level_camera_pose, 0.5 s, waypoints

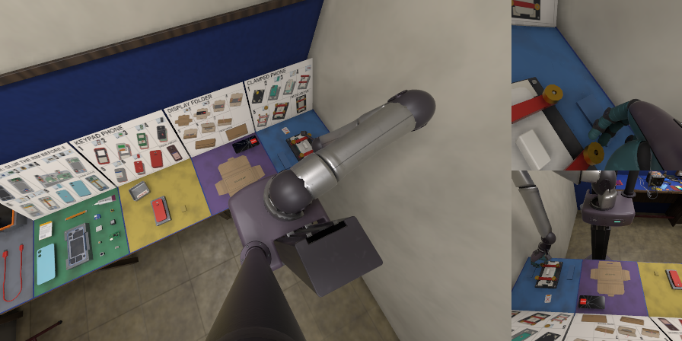R 358 875 480, 3 100 1, 65 -3 76, 39, tips 15 20 125, 24 74 125, 6 74 125, -10 40 66, -22 39 59. Base. Camera 932, 0 93 36, 100 0 0
R590719370503600501565497576039t500500500i500500500m500500500r500500500l500500500 B500500500

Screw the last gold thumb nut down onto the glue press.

R590719370500600504501496600015t500511500i500490500m500490500
